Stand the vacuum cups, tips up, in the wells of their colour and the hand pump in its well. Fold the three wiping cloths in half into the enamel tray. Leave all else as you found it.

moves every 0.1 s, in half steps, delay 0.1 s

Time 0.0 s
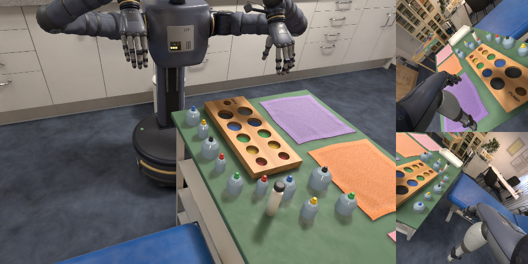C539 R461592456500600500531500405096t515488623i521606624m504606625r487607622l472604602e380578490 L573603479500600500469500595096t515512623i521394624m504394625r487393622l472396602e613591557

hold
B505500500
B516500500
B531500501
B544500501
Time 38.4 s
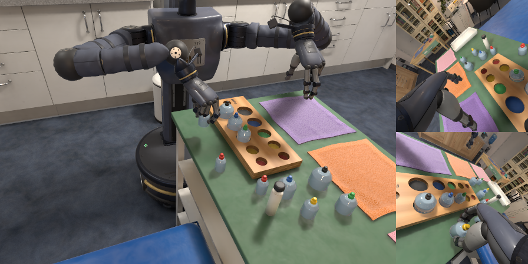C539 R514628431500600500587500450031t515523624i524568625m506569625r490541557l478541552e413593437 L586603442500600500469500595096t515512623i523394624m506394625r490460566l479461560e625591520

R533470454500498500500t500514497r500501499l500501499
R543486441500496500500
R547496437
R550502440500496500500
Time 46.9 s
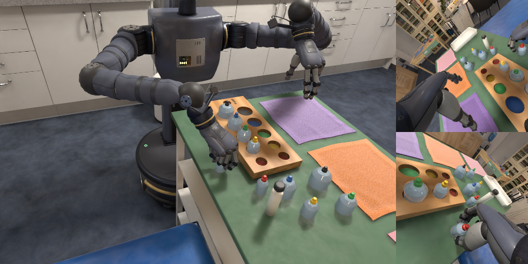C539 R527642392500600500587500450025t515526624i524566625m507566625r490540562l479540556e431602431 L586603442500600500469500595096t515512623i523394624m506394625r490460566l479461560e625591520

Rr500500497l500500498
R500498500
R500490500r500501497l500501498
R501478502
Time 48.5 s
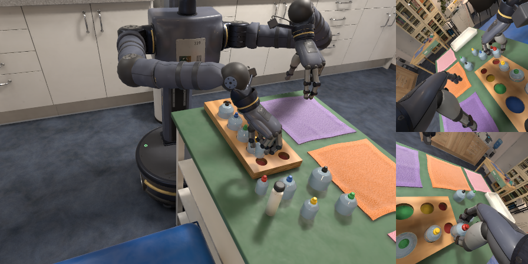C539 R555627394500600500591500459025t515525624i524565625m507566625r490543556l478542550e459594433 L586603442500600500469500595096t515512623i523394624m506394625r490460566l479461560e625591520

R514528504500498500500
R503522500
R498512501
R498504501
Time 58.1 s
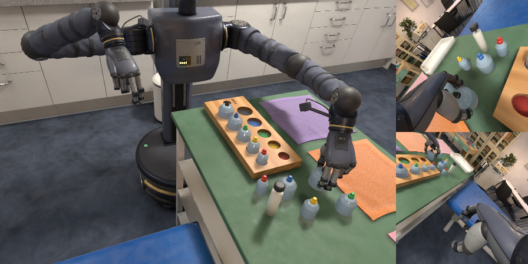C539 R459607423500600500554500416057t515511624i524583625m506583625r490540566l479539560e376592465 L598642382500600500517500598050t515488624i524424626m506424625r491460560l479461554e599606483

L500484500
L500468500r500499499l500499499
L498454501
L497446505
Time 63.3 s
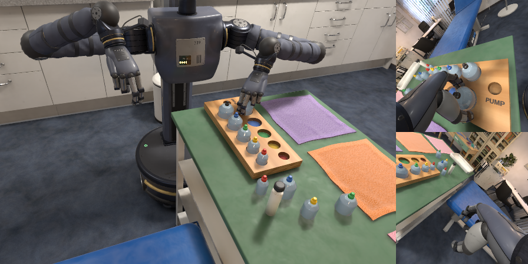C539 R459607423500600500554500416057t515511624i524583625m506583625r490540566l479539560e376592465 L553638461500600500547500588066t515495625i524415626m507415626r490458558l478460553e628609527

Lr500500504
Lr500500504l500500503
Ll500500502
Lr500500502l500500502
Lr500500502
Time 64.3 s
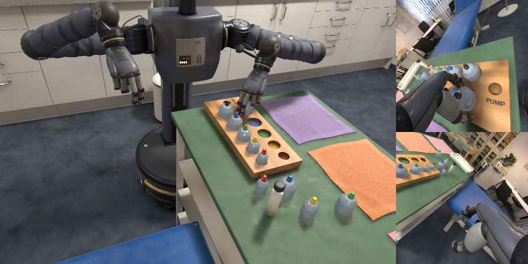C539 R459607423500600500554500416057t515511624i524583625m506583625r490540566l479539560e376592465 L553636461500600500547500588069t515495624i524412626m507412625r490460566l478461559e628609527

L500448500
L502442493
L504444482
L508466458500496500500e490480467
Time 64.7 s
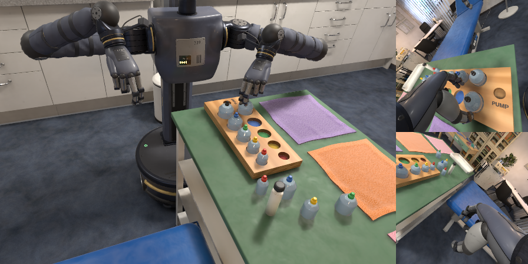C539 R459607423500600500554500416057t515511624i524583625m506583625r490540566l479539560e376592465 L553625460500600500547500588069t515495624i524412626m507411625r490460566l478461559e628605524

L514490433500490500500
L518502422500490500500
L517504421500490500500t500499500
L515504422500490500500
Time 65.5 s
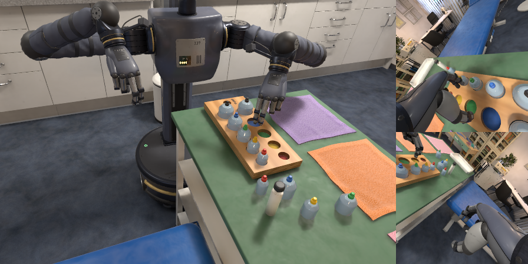C539 R459607423500600500554500416057t515511624i524583625m506583625r490540566l479539560e376592465 L560624428500600501534499594068t515495624i524412626m507411625r490460566l478461559e620604506

L515504422500492500500
L516502424500490500500i500501500m500501500
L518504422497490500500
L517504421497490500500
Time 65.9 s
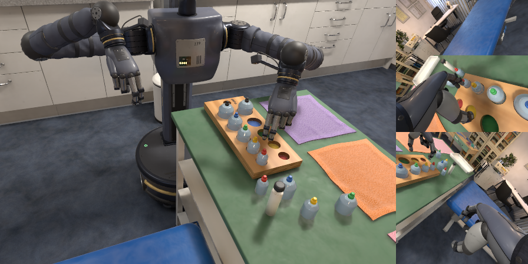C539 R459607423500600500554500416057t515511624i524583625m506583625r490540566l479539560e376592465 L563624410500600501528499596068t515495624i524412626m507412625r490460566l478461559e613603497

L515504422499490498500
L515504422499490498500
L517502421497490500500i500499500
L517502421497490500500i500500499
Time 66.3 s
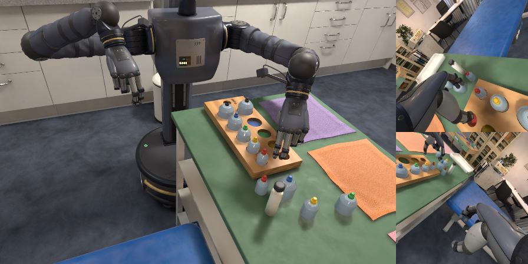C539 R459607423500600500554500416057t515511624i524583625m506583625r490540566l479539560e376592465 L567626393500600501521499598067t515495624i524412626m506412625r490460566l478461559e604602487

L515502422497490500500i500500499
L513506426497492500500
L513514436499492498500i500500501
L509528460i500500501
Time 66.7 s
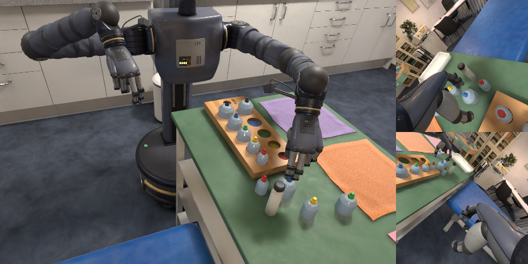C539 R459607423499600500554500416057t515511624i524583625m506583625r490540566l479539560e376592465 L570627376500600501514499599067t515494624i524412625m506412625r490460566l478461559e589599477

L504544482
L503552495e507520502
L502548499
L500538500
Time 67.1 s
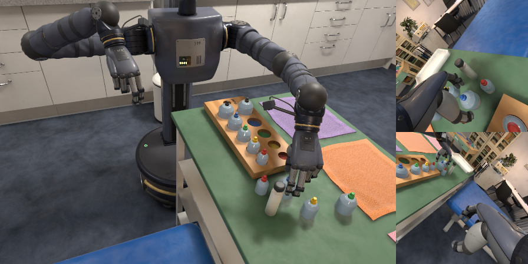C539 R459607423500600500554500416057t515511624i524583625m506583625r490540566l479539560e376592465 L571637372501600500513500599067t515494624i524412626m506412625r490460566l478461559e583601473

L498528501
L498514501
L501504502
hold
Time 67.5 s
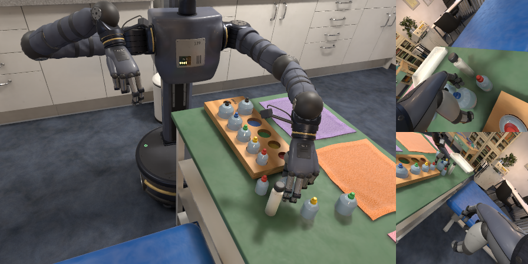C539 R459607423500600500554500416057t515511624i524583625m506583625r490540566l479539560e376592465 L571642372500600500513500599067t515494624i524412626m506412625r490460566l478461559e585604474

Lt500495500i500504500m500505500
hold
Li500504500m500505500
Lt500496500i500504500m500505500
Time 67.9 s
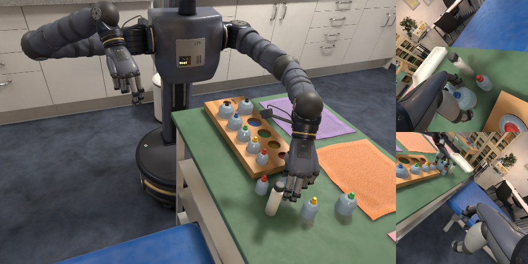C539 R459607423500600500554500416057t515511624i524583625m506583625r490540566l479539560e376592465 L571642372500600500513500599059t515490624i524416626m506417625r490460566l478461559e585604474

Lt500496500i500504500m500505500
Lt500496500i500505500m500505500
Lt500496500i500505500m500505500
Lt500496500i500505500m500505500
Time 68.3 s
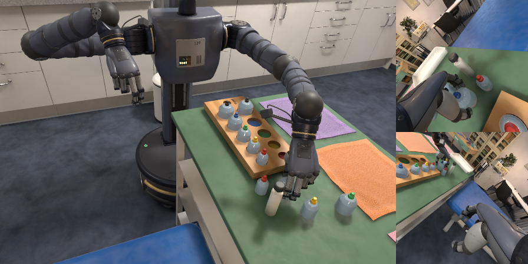C539 R459607423500600500554500416057t515511624i524583625m506583625r490540566l479539560e376592465 L571642372500600500513500599050t515486624i524421626m506423626r490460566l478461559e585604474

Lt500496500i500506500m500506500
Lt500501500i500506500m500500499
Lt500497499i500502499m500502499
Lt500490499i500503499m500504499r500500498l501500499
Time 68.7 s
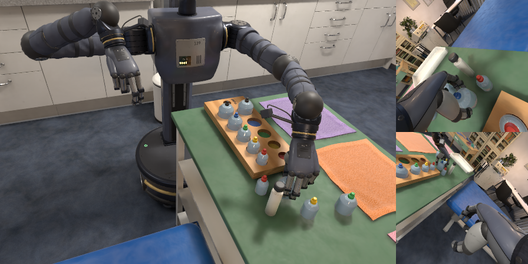C539 R459607423500600500554500416057t515511624i524583625m506583625r490540566l479539560e376592465 L571642372500600500513500599046t515487625i524426626m506425625r490460566l478461559e585604474

Lt501483498i499505499m500507499r500500497l501500497
Li499506499m500507498
Lt501484498i499508499m500509498r500500497l501500497
Lr500500497
Ll500500498
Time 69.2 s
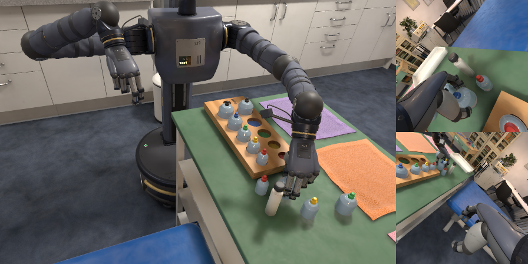C539 R459607423500600500554500416057t515511624i524583625m506583625r490540566l479539560e376592465 L571642372500600500513500599044t515484624i524425625m507426625r491460563l479461556e585604474

Lr500500497l500500498
hold
L500494500r499499497l500499498
L500484500
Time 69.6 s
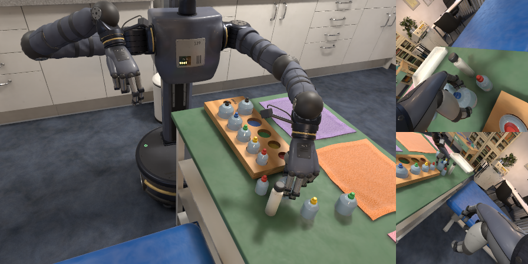C539 R459607423500600500554500416057t515511624i524583625m506583625r490540566l479539560e376592465 L571642372500600500513500599044t515485625i524426626m507426625r491460559l479460554e585604474

L500470500
L500456500r500499499l500499499
L500444500
L500434503
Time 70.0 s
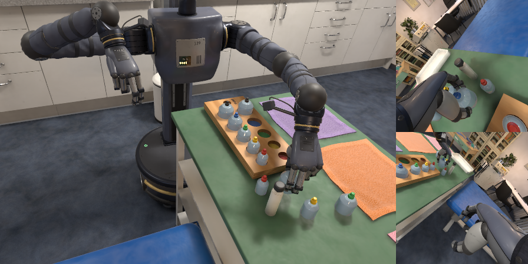C539 R459607423500600500554500416057t515511624i524583625m506583625r490540566l479539560e376592465 L571634372500600500513500599044t515485625i524426626m507426626r490459557l478459552e584601474

L505442519500502500500r500499499l500499499
L509460544500508500500
L517480563501512502500
L520492574501512502500
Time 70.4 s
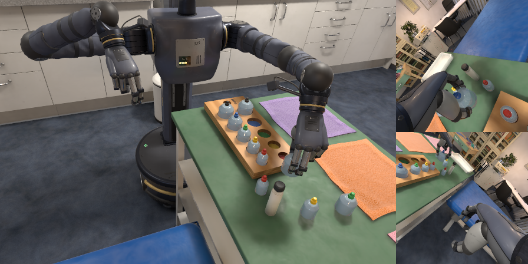C539 R459607422500600500554500416057t515511624i524583625m506583625r490540566l479539560e376592465 L572624378501600500517500599044t515485625i524426626m507426626r490458556l478458551e588597476

L515500577500514500500e579514558
L508502578500514500500
L502500580501512502500
L495500578501512502500
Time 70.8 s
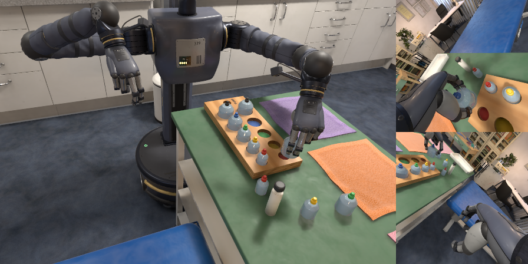C539 R459607423500600500554500416057t515511624i524583625m506583625r490540566l479539560e376592465 L575623395501600499526501597044t515485625i524426626m507426626r490458556l478458551e605600488

L488502575503510500500
L480502574503508500500
L475502575501508502500
L473500572501508502500
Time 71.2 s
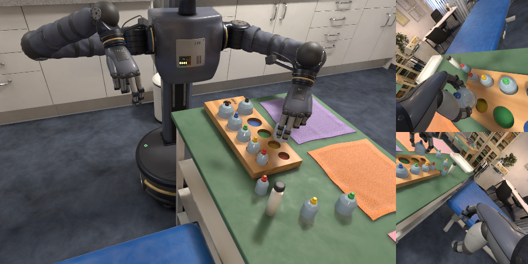C539 R459607423500600500554500416057t515511624i524583625m506583625r490540566l479539560e376592465 L572623412501600500533500594044t515485625i524426626m507426626r490458556l478458551e615603499

L473500572501508502500
L470500572501508502500e525500541
L470500572503508500500e520492535
L472498571502508499500
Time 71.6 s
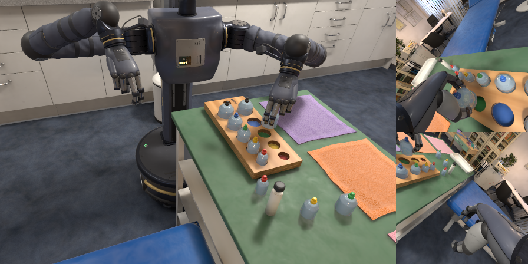C539 R459607423500600500554500416057t515511624i524583625m506583625r490540566l479539560e376592465 L565623428500600499538501592044t515485625i524426626m507426626r490458556l478458551e621605508

L474504567500508500500
L477510561501508502500
L483522544
L490536520
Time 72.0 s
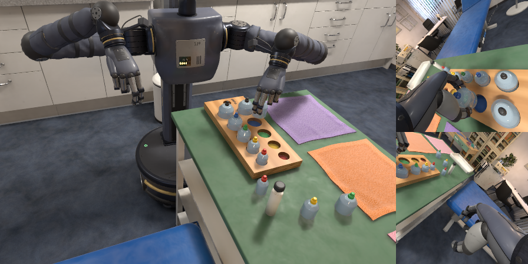C539 R459607423500600500554500416057t515511624i524583625m506583625r490540566l479539560e376593465 L560625442500600500544500590044t515485625i524426626m507426626r490458556l478458551e625605516

L497540505
L500530500500502500500
L501518502
hold
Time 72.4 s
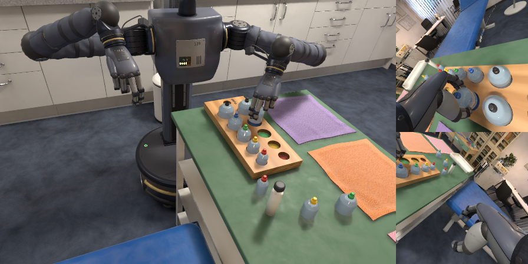C539 R459607423500600500554500416057t515511624i524583625m506583625r490540566l479539560e376593465 L559632444500600500544500590044t515485625i524426626m507426626r490458556l478458551e626608518

hold
hold
hold
L500500500
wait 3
L500506500
L500512500
L500516500
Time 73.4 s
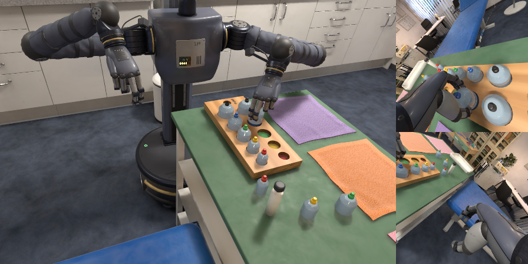C539 R459607423500600500554500416057t515511624i524583625m506583625r490540566l479539560e376593465 L559633444500600500544500590044t515485625i524426626m507426626r490458556l478458551e626609519

L500518500
L500518500
L500514500
L500508500
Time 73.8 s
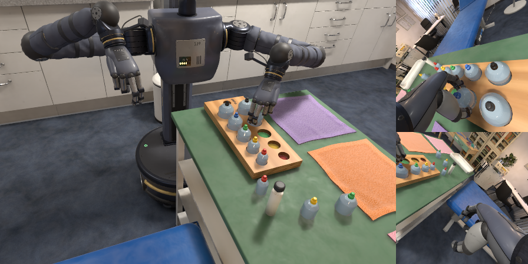C539 R459607423500600500554500416057t515511624i524583625m506583625r490540566l479539560e376593465 L559637444500600500544500590044t515485625i524426626m507426626r490458556l478458551e626611519

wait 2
Lt501492499i500503499m500504498
Lt500501500i500501500m500501500
Lt500502500i500499500m500499500
Lt500502500i500497500m500497500
Lt500503500i500496500m500496500
Lt500507500i500491500m500491500r500501502l500501501
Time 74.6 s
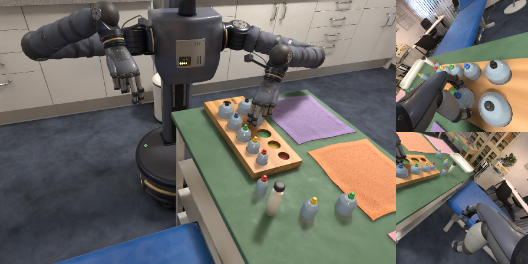C539 R459607423500600500554500416057t515511624i524583625m506583625r490540566l479539560e376593465 L559638444500600500544500590048t516487625i524424626m507425625r490458556l478458551e626611520

Lt500505500i500492500m500491500r500503503l501502505
Lr500501506l500501503
Lr500500504l501502505
Lr500501503l500501504
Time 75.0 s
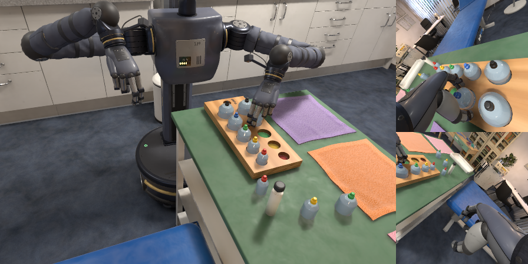C539 R459607423500600500554500416057t515511624i524583625m506583625r490540566l479539560e376593465 L559638444500600500544500590062t516492625i524415626m507415625r490460560l478460554e626611520

Lt499499500r500500502
Lr500500502l500500502
Lr500500502
Lr500500502l501500501
hold
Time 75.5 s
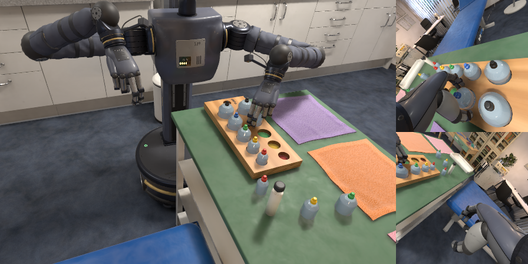C539 R459607423500600500554500416057t515511624i524583625m506583625r490540566l479539560e376593465 L559638444500600500544500590062t515492625i524415625m507414625r490460565l479461559e626611520

L500494500r500499501
L498484501
L498470501
L500456500
L502446496
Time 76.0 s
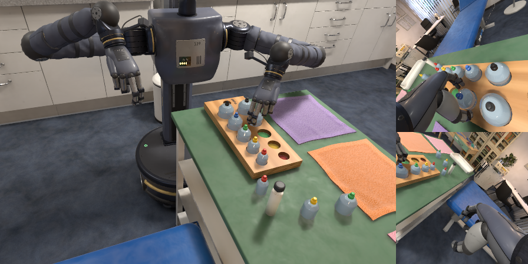C539 R459607423500600500554500416057t515511624i524583625m506583625r490540566l479539560e376593465 L559635444500600500544500590062t515492625i524415625m507414625r490460566l479461559e626610519

L504440492500498500500
L514450476500494500500e494472482
L530474454500490500500
L537494438500486500500m500501500
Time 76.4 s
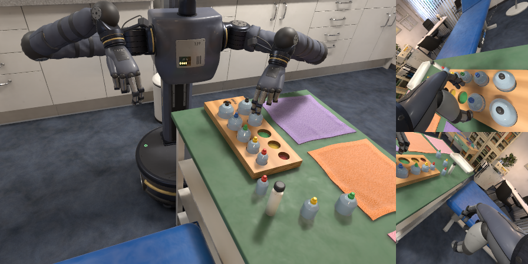C539 R459607423500600500554500416057t515511624i524583625m506583625r490540566l479539560e376592465 L561623441500600500542500591062t515492625i524415625m507414625r490460566l479461559e624604515

L539502433500486500500
L541500432500486500500
L541500432499484498500
L541502432499484498500
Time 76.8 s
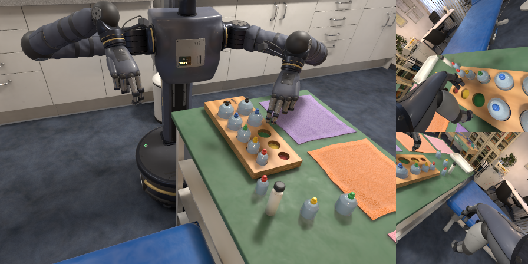C539 R459607423500600500554500416057t515511624i524583625m506583625r490540566l479539560e376592465 L569622427499600501533500594062t515492625i524415625m507415625r490460566l479461559e622604509

L539502433500486500500
L539502433499486498500e481492466
L541500432497484500500e480490468
L541500432497484500500t500497500i499501500m500502500e473488465
